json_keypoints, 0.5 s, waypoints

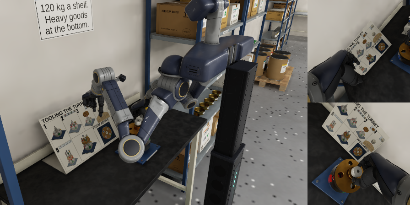R 364 85 192, -1 0 -100, 97 25 -1, 24, tips 16 19 124, 15 72 125, 6 45 63, -10 43 56, -22 42 50. L 405 331 342, 0 0 -100, -97 26 0, 24, tips 15 -19 125, 15 -74 125, 6 -43 74, -10 -40 66, -21 -39 60. Base. Camera -391 1029 892, 51 -74 -44, -81 -58 2
{"right": {"points": [364.8, 85.6, 312.3, 342.2, 79.5, 192.5, 385.1, 90.7, 192.1], "thumb": [16.3, 19.3, 124.5], "index": [15.2, 72.2, 125.0], "middle": [6.2, 45.2, 63.0], "ring": [-9.9, 42.9, 55.9], "little": [-21.9, 41.8, 50.5]}, "left": {"points": [404.9, 331.1, 461.5, 383.4, 336.6, 341.5, 426.1, 325.2, 341.5], "thumb": [15.1, -19.4, 124.6], "index": [15.1, -73.9, 125.1], "middle": [6.1, -43.3, 74.2], "ring": [-10.0, -40.2, 65.8], "little": [-21.0, -39.2, 59.6]}, "base": [0.0, 0.0, 0.000]}

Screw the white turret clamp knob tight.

{"right": {"points": [363.1, 86.3, 313.4, 357.1, 65.4, 193.3, 368.4, 108.1, 193.5], "thumb": [15.3, 19.5, 124.5], "index": [15.2, 72.5, 124.9], "middle": [6.2, 44.1, 73.0], "ring": [-9.9, 40.6, 63.7], "little": [-21.5, 39.7, 56.4]}, "left": {"points": [405.1, 331.3, 461.4, 383.6, 336.9, 341.5, 426.3, 325.4, 341.4], "thumb": [15.2, -18.8, 124.5], "index": [15.1, -73.6, 125.0], "middle": [5.7, -43.7, 73.5], "ring": [-10.1, -40.2, 65.9], "little": [-20.7, -39.2, 59.7]}, "base": [0.1, 0.1, 0.000]}
